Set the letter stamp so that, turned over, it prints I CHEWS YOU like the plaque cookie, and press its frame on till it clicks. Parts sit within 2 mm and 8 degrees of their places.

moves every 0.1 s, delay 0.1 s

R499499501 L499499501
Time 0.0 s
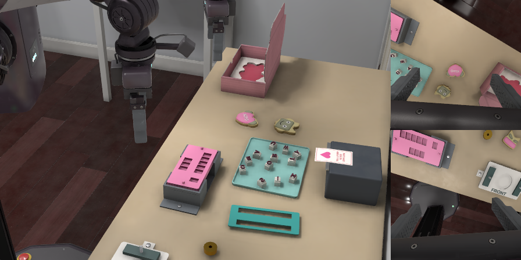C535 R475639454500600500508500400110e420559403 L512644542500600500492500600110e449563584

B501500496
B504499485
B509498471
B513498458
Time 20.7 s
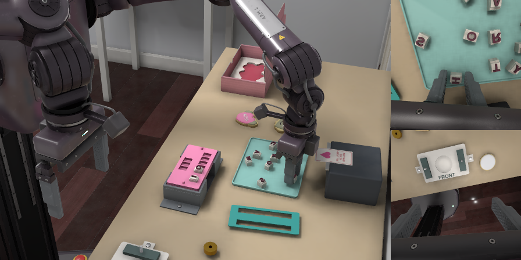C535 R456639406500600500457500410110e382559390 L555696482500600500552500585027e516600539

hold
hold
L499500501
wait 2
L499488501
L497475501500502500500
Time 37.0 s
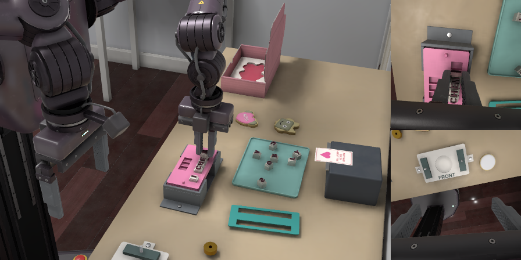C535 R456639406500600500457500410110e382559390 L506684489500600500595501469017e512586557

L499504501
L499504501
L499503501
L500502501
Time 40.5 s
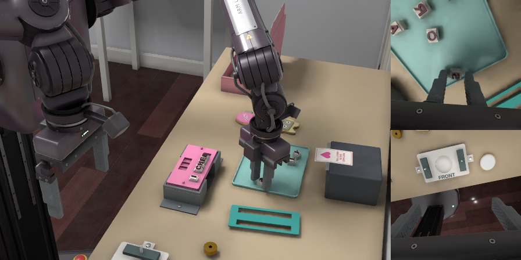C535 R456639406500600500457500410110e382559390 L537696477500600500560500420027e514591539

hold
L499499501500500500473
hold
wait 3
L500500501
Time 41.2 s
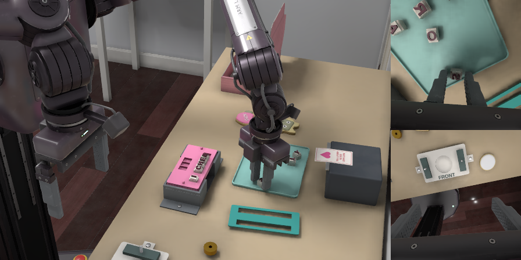C535 R456639406500600500457500410110e382559390 L537696477500600500560500420020e514591539

hold
hold
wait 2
L499489501
L499478502500503500500
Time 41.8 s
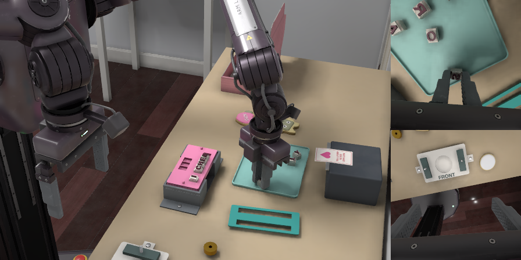C535 R456639406500600500457500410110e382559390 L537696477500600500560500420017e514591539

L496472503500517500500
L492471505500532500500e496484508
L488475507500541500500
L486481508500544500500
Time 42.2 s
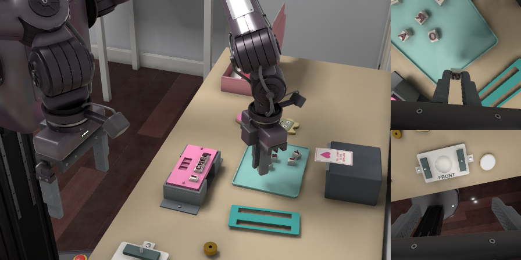C535 R456639406500600500457500410110e382559390 L536685478500600500537500407017e512585543

L484487509500545500500
L482490511500545500500e497493511
L481492511500545501500
L480495511500545501500
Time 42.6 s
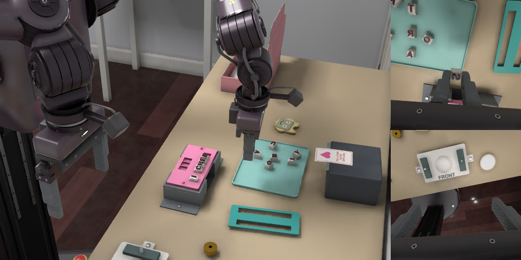C535 R456639406500600500457500410110e382559390 L529679481501600500470500405017e510579548

L479497512500545500500e498498511
L479498512500546500500
L480498512500546500500
L479499511500545500500
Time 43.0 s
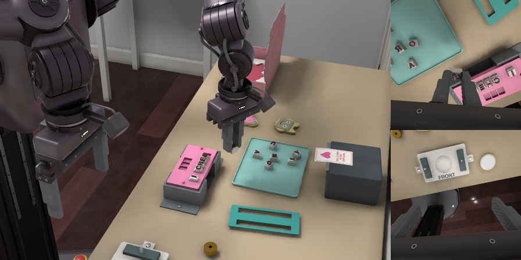C535 R456639406500600500457500410110e382559390 L520677486500600500415500447017e508576553

L479500511500545500500e500502510
L480502512500543500500
L483507510500533501500
L487511508500521501500
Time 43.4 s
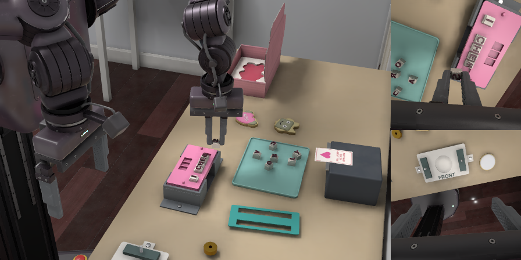C535 R456639406500600500457500410110e382559390 L511677491500600500401500513017e507575558

L492508504500510500500
hold
hold
hold
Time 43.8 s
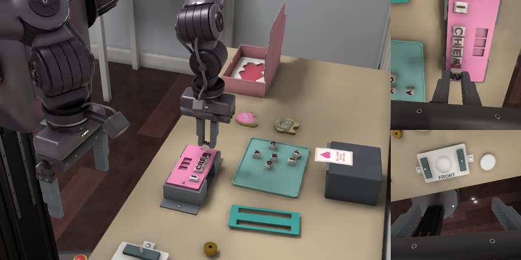C535 R456639406500600500457500410110e382559390 L507681493500600500405500532017e508576558

L500505501
L500510501e505510498
L500510501e506513499
L500507501e505511500
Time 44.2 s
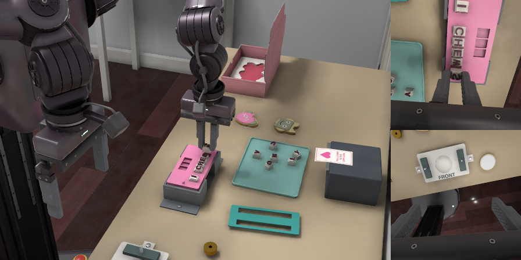C535 R456639406500600500457500410110e382559390 L508683493500600500405500532017e509578558

L500504501e503507499
L499504501
L499504501
L499504501
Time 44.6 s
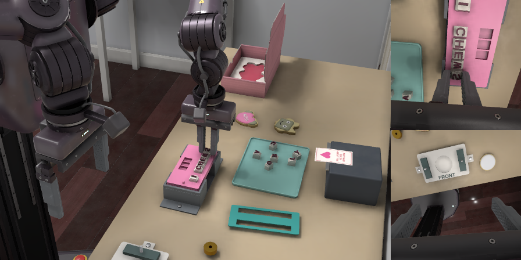C535 R456639406500600500457500410110e382559390 L508686493500600500405500532017e510581558

hold
hold
L499501500500500500510
hold
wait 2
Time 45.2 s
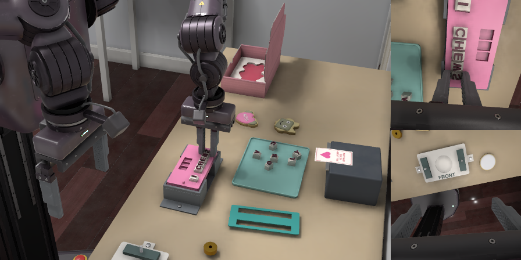C535 R456639407500600500457500410110e382559390 L508687493500600500405500532017e510582558

hold
hold
L500493501
L500482501
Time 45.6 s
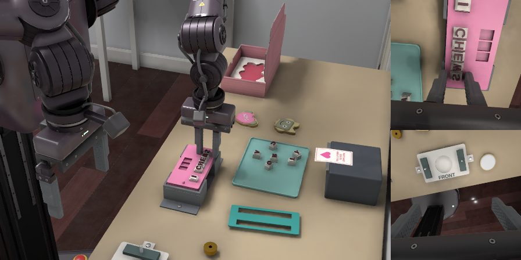C535 R456639406500600500457500410110e382559390 L508687493500600500405500532027e510582558

L508477503500491500500
L523479506500476500500
L533485507500464500500
L536493507500457500500
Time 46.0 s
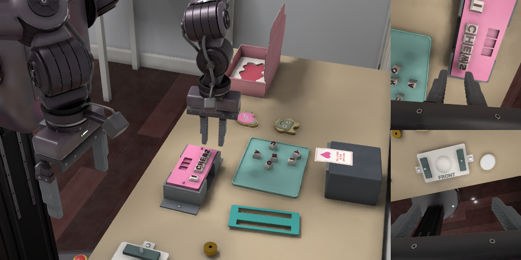C535 R456639406500600500457500410110e382559390 L513679494500600500401500515027e508579562

L536499507500454500500e503507502
L535500508500453500500e503506499
L534500508500453499500
L534499507500453499500
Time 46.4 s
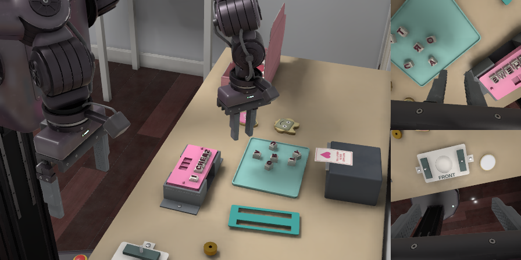C535 R456639406500600500457500410110e382559390 L529677497499600500415499448027e509582564

L535500507500453500500
L535501507500453500500
L534503507501453499500
L533506506500454499500e505509487
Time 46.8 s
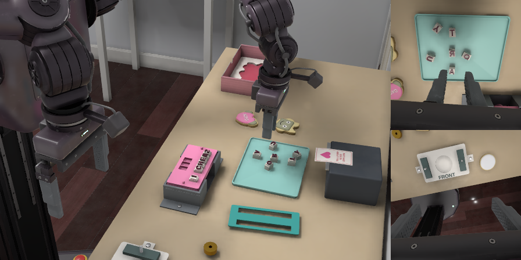C535 R456639407500600500457500410110e382559390 L545678500499600500471500404027e511587563

L531513507500454500500
L527522506500455500500
L519527504500466499500
L510526503500482499500
